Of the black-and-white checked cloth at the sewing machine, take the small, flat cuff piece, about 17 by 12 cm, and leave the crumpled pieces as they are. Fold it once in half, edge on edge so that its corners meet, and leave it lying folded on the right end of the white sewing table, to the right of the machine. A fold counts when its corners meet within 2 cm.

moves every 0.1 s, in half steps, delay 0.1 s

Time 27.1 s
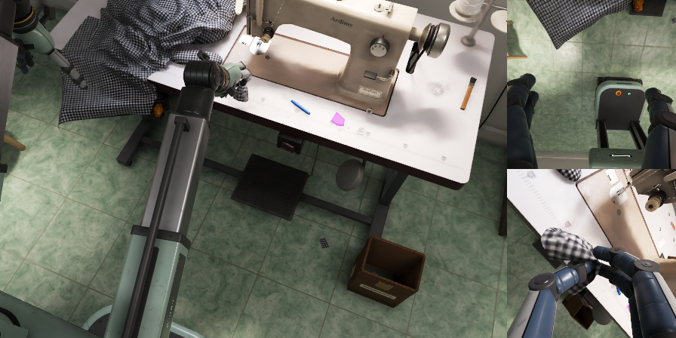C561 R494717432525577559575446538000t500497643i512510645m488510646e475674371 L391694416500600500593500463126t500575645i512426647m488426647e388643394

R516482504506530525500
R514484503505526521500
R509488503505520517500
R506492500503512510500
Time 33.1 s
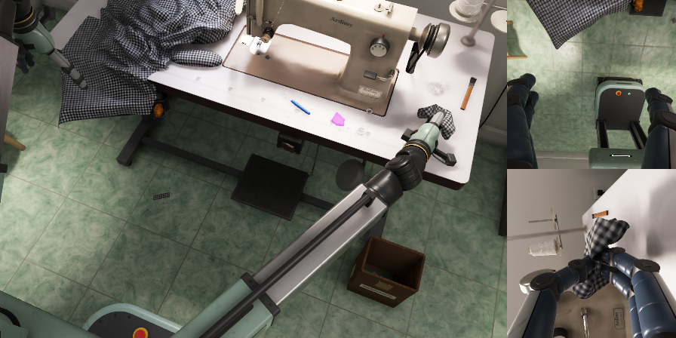C561 R616721406556529577482596477000t500498643i512510645m488510646e563702342 L391694416500600500593500463126t500575645i512426647m488426647e388643394

hold
R506512502501500498500
R511528504503500497500
R510544501501500498500
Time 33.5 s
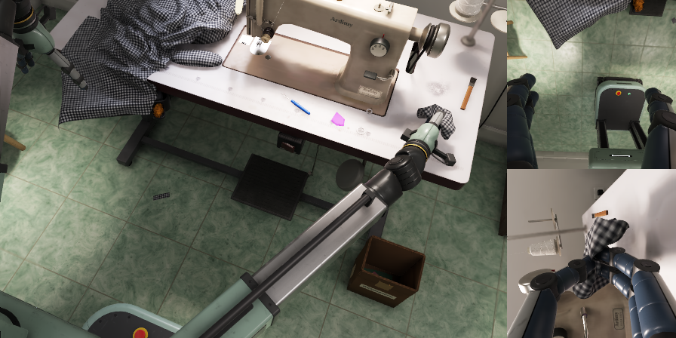C561 R617723406556528578483596477000t500498643i512510645m488510646e563704343 L391694416500600500593500463126t500575645i512426647m488426647e388643394

R503548497495500502500 L500498500
R497536490489500507500
R495526483483500511500
R495518479483498513500
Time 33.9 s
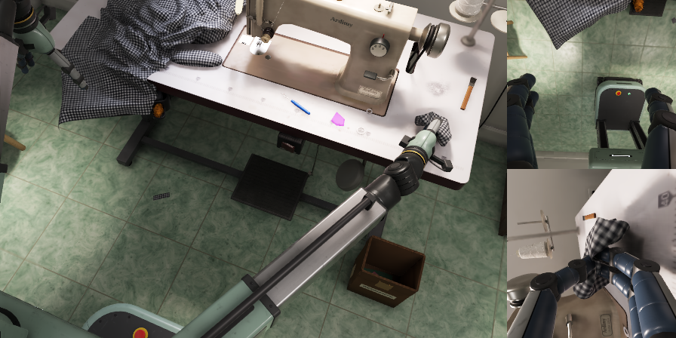C561 R617730405555534576481594473000t500498643i512510645m488510646e564708343 L391694416500600500593500463126t500575645i512426647m488426647e388643394

R494514476481498512500
R492514474481498512500
R490512473480498514500
R490512473482498515500
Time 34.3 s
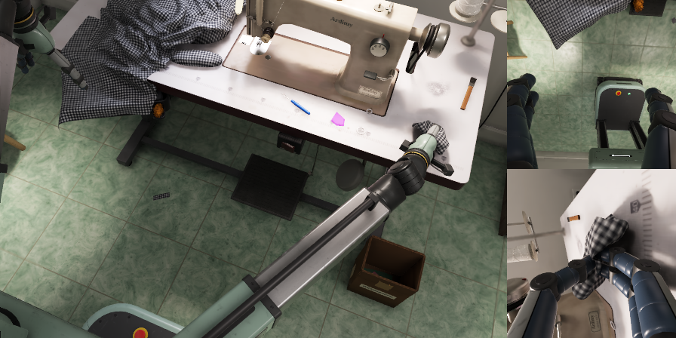C561 R616733401551546573474589462000t500498643i512510645m488510646e565704341 L391694416500600500593500463126t500575645i512426647m488426647e388643394

R490514473482498515500
R490514473481498512500
R490512473481498512500
R491508478484498509500
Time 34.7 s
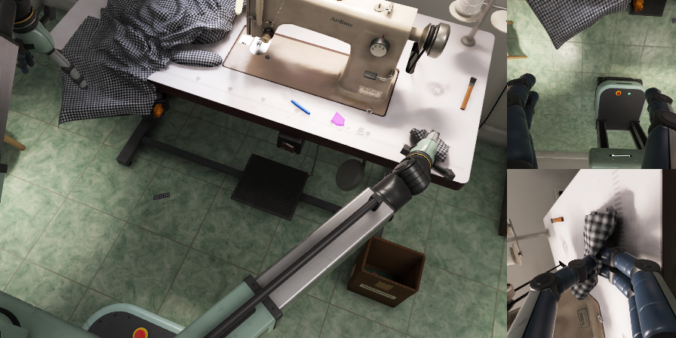C561 R614736397547556568468583454000t500498643i512510645m488510646e566702340 L391694416500600500593500463126t500575645i512426647m488426647e388643394

R494506481488500509500
hold
hold
hold
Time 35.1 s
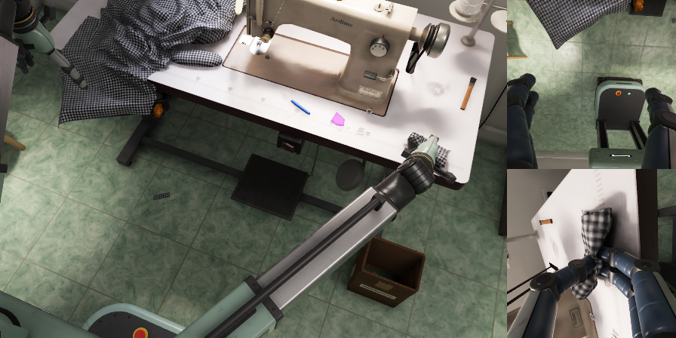C561 R613737394544562565465578449000t500498643i512510645m488510646e567699339 L391694416500600500593500463126t500575645i512426647m488426647e388643394

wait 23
R498496499t500505497i500495498m500495497
R498494499t500488502i500509501m500509501
R500492500t500473503i500526502m500525501
R500492500t500461503i500527502m500526502
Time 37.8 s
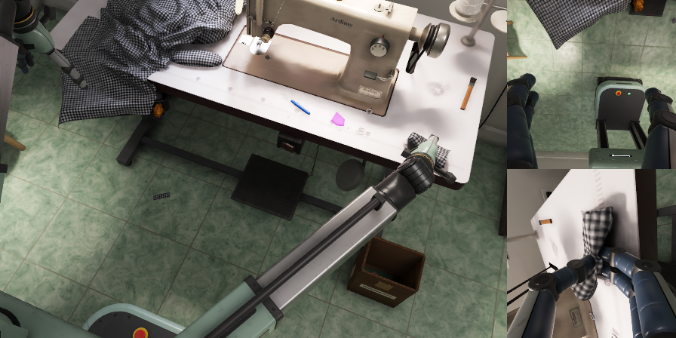C561 R613737394544562565465578449012t500488645i512517646m488518646e566699339 L391694416500600500593500463126t500575645i512426647m488426647e388643394

R499490497t500469501i500526500m500525500
R494494494t500481499i500520499m500521499
R490498486i500519499m500519499
R485498478i500516499m500517499
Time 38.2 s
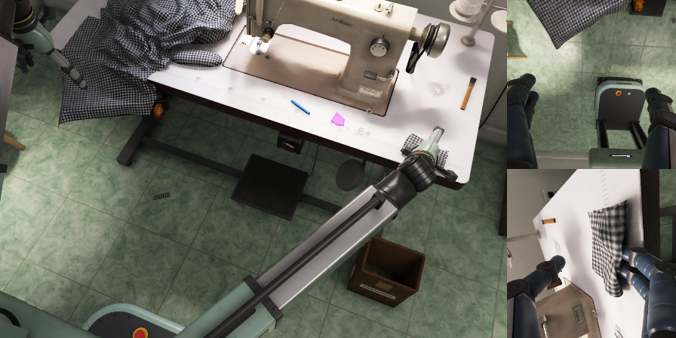C561 R612734394544562565465578449063t500457646i512538646m488537646e566697338 L391694416500600500593500463126t500575645i512426647m488426647e388643394

R478498467i500515499m500515499
R472494458i500514499m500515499
R470484453i500513499
R470472453498498499500i500510500
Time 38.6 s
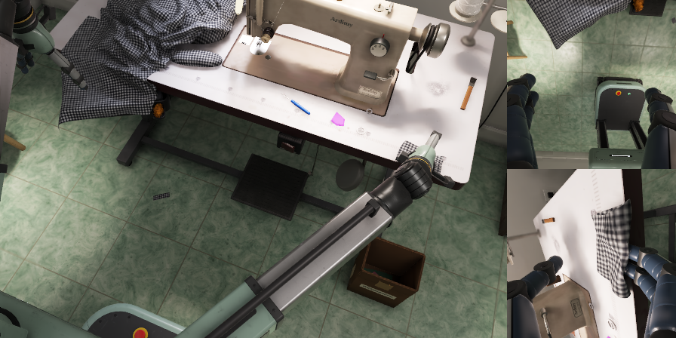C561 R608733387544562564465578449076t500456645i512550646m488548646e562695333 L391694416500600500593500463126t500575645i512426647m488426647e388643394

R477456464488492498500i500497501m500503500
R483448475476486496500i500492501m500493501
R492444487468482495500i500491501m500491501
R496444494464480494500m500492501
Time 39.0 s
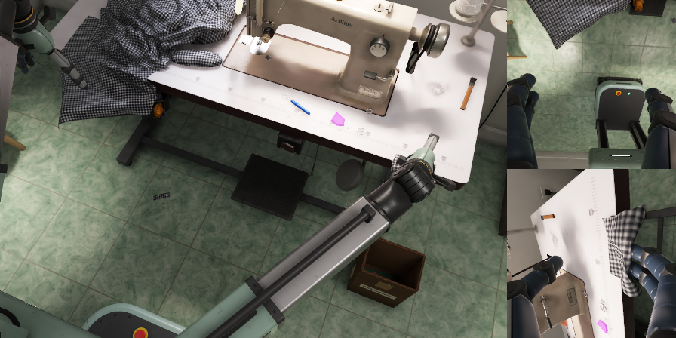C561 R605726382541568560470573439073t500456645i512546646m488547646e560686330 L391694416500600500593500463126t500575645i512426647m488426647e388643394

R499446497467480492500i500497500
R498452499470482494500
R498462499476486496500
R498470499482490498500
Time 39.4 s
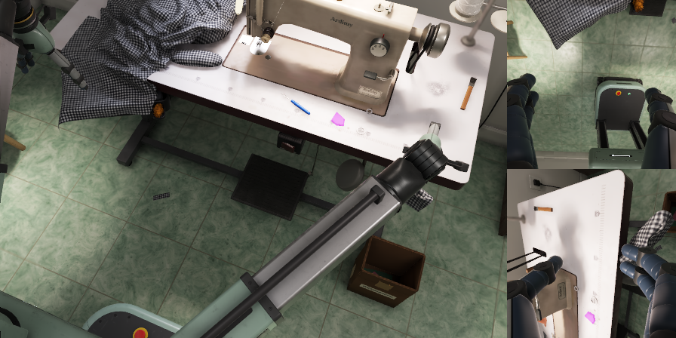C561 R605718382538577552480561424070t500456645i512543646m488543647e562675335 L391694416500600500593500463126t500575645i512426647m488426647e388643394

R500482500488494498500
R500490500
hold
hold
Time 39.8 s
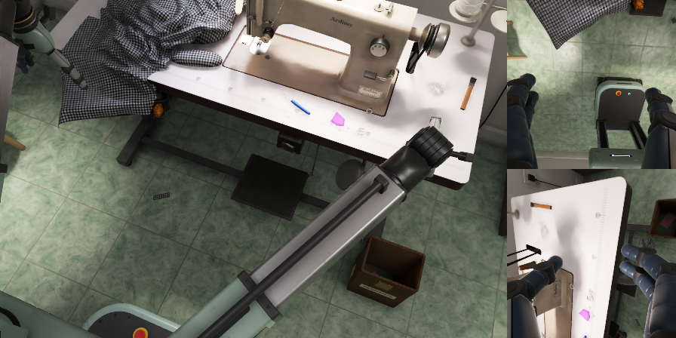C561 R605716382538579548482557420070t500456645i512543646m488543647e563672337 L391694416500600500593500463126t500575645i512426647m488426647e388643394

hold
hold
hold
hold
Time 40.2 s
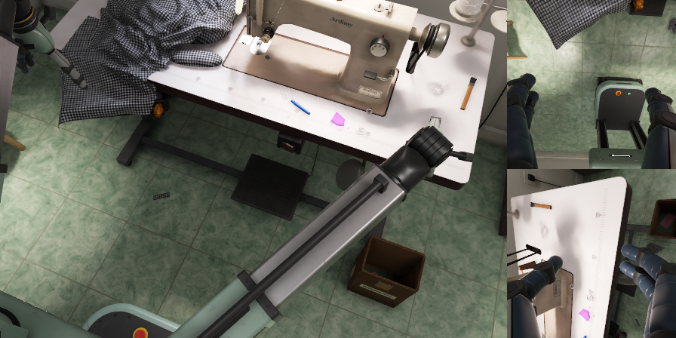C561 R605716382538579548482557420070t500456645i512543646m488543647e563672337 L391694416500600500593500463126t500575645i512426647m488426647e388643394

hold
hold
R484502490497494497500 L510502495505500498500
R467506480494488494500 L521506488510500497500
R444510465490480488500 L534510482513500494500
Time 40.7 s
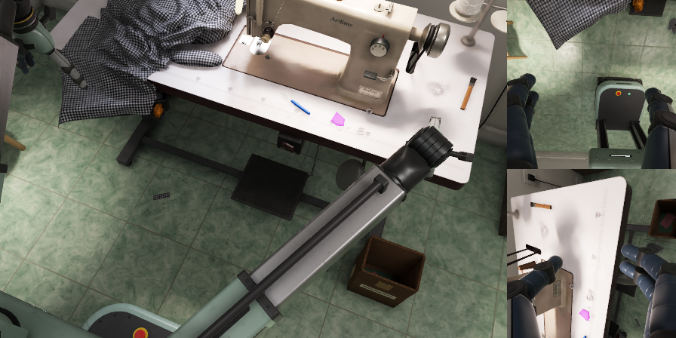C561 R604716382538579548483557420070t500456645i512543646m488543647e562672336 L391694416500600501593500463126t500575645i512426647m488426647e388643393

R430512454486474485500 L539512480515500493500
R416516444483468481500 L546514478520500492500
R411520441480464480500 L552516474522500491500
R410528442480464480500 L557516471524500492500
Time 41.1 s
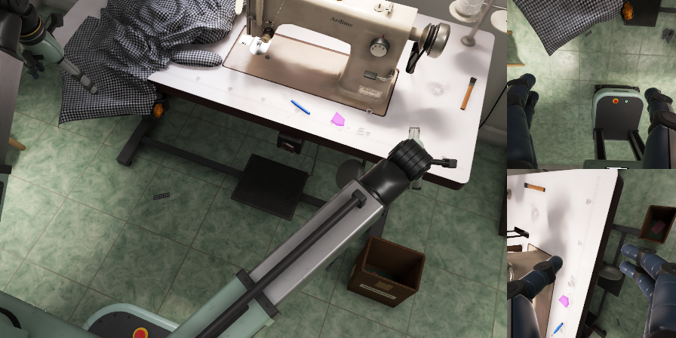C561 R591719374537579548502551414070t500456645i512543646m488543647e548675327 L399697413504599511593500463126t500575645i512426647m488426647e393647382

R414540448480464480500 L559518472525500490500
R419558454480464480500 L559518472525500490500
R425576460478462479500 L559518472525500490500
R434596470480464480500 L559518472523500489500
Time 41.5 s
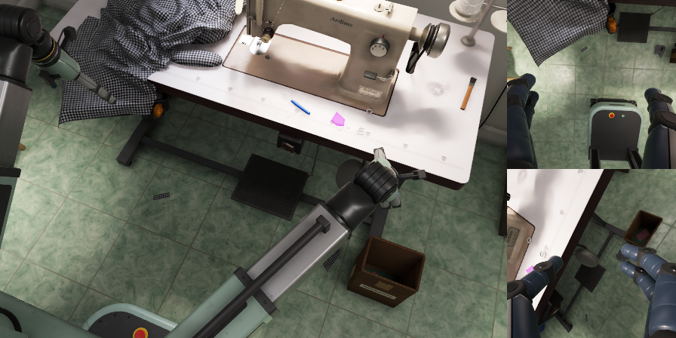C561 R577726365537580546527539412070t500456645i512543646m488543647e534682320 L409700408510596525593500463126t500575645i512426647m488426647e398652370

R444612480480466480500 L556518473523500489500
R453624488481466481500 L550516478520500490500
R460630494481468481500 L542514479518500492500
R464632494483468481500 L536512483515500495500
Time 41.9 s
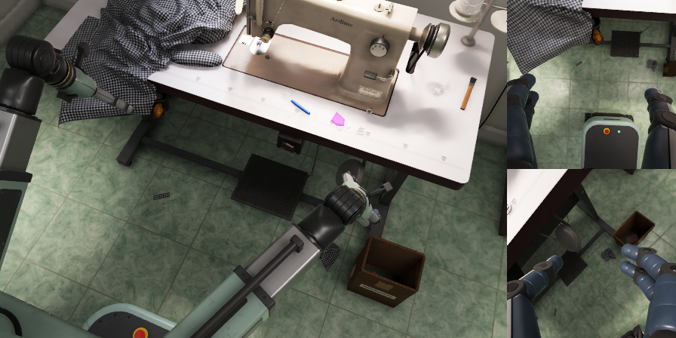C561 R568746361538581544548524416070t500456645i512543646m488543647e526699317 L418703404515592537593500463126t500575645i512426647m488426647e402658359

R463630495483468481500 L529510485512500496500
R465628496483470483500 L519506490508502496500
R467622497485472484500
R472606496486476486500
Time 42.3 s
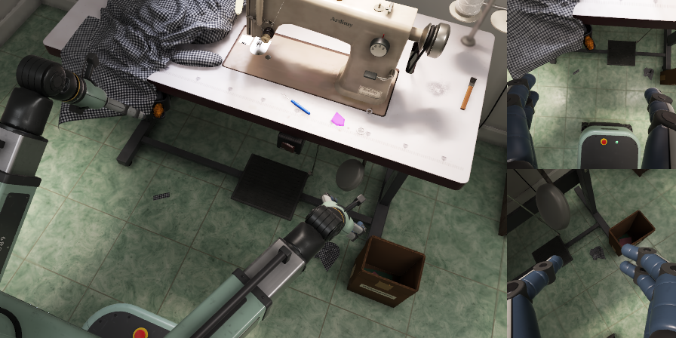C561 R562768361538582543565509424070t500456645i512543646m488543647e521716317 L423704402517588543593500463126t500575645i512426647m488426647e404661355

R475584498490480488500
R484550498492486493500
hold
R498506499
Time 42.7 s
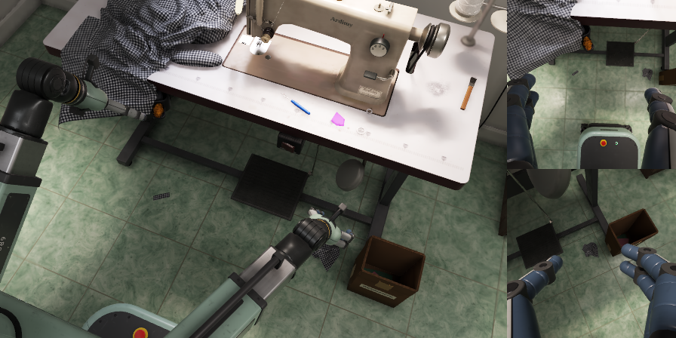C561 R558781360539582542573501431070t500456645i512543646m488543647e518725317 L423704402518588543593500462126t500575645i512426647m488426647e404661355

R500500500500500500500
hold
hold
L500500500
R500504500e500506500 L500504500e502506501
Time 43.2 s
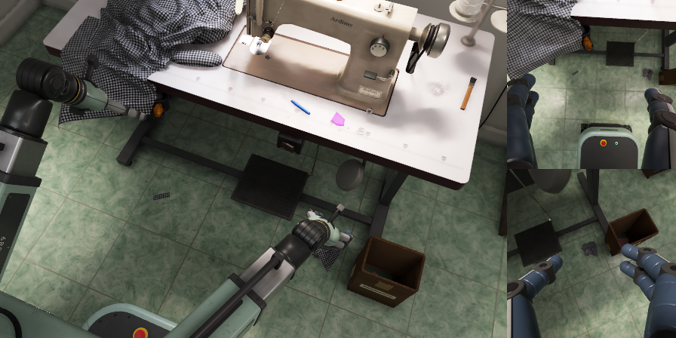C561 R558782360539582542573500432070t500456645i512543646m488543647e518725317 L423704402518588543593500462126t500575645i512426647m488426647e403661355

R500510500e500512500 L500512500e501512498
R500520500e500522500 L500520500e502522501
R500528500e500530500 L500528500e502530501
R500536500e500538500 L499536502e502538501
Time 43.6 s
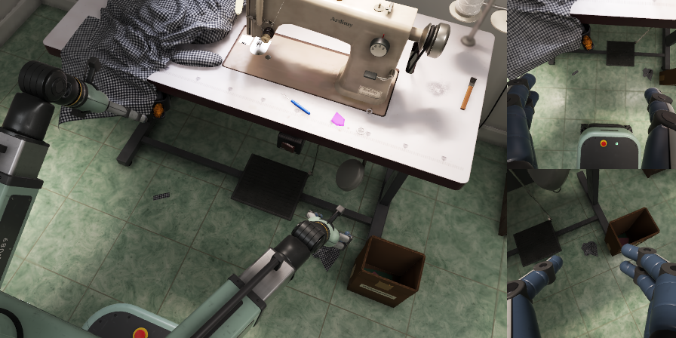C561 R558785360539582542573500432070t500456645i512543646m488543647e518728317 L423708402518588543593500462126t500575645i512426647m488426647e404664355

R500544500e500546500 L499544502e502546501
R500552500e498554499 L500552500e500554500
R500558500e500558500 L500558500e501558498
R500562500e500562500 L500562500e501562498
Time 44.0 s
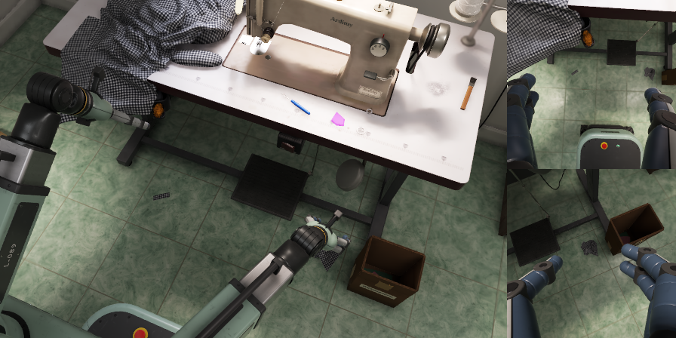C561 R558794360539582542573500432070t500456645i512543646m488543647e518737317 L423716402518588543593500462126t500575645i512426647m488426647e404672355

R500564500e500564500 L500564500e501564498
R498560499e500562500 L500560500e501562498
R498558499e498560499 L500558500e500560500
R498556499e498558499 L500556500e500558500
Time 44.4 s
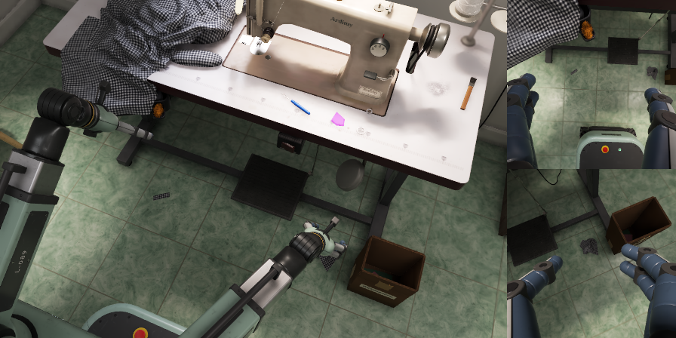C561 R558805360539582542573500432070t500456645i512543646m488543647e518748317 L423727402518588543593500462126t500575645i512426647m488426647e404683355

R500558500e500558500 L498558499e499558497
R500554500e500556500 L498554499e500556500
R500554500e500554500 L500554500e500556500
R500550500e500552500 L500550500e502552501
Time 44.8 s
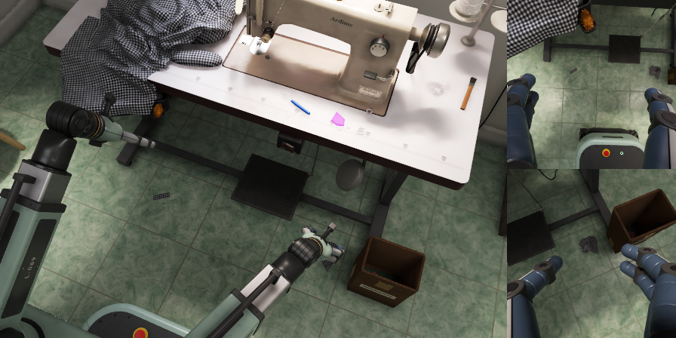C561 R558814360539582542573500432070t500456645i512543646m488543647e518757317 L423737402518588543593500462126t500575645i512426647m488426647e403693355

R500548500e500550500 L500550500e502552501
R500548500e500550500 L500548500e500550500
R500552500e500554500 L500552500e500554500
R500556500e500558500 L500556500e500556500
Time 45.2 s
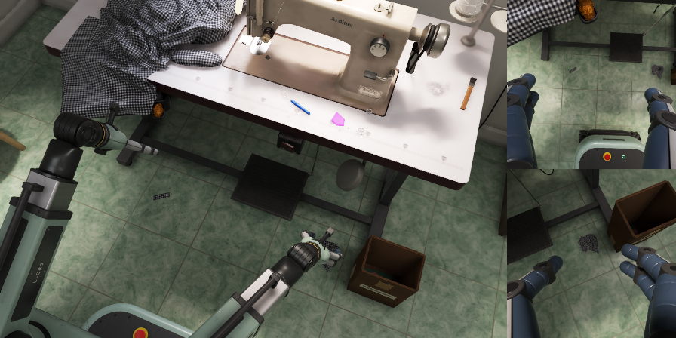C561 R558823360539582542573500432070t500456645i512543646m488543647e518766317 L423745402518588543593500462126t500575645i512426647m488426647e404701355

R500550500e500552500 L500552500e500552500
R500544500e500546500 L500546500e500546500
R500540500e500542500 L500540500e500542500
R500544500e500546500 L500542500e500546500
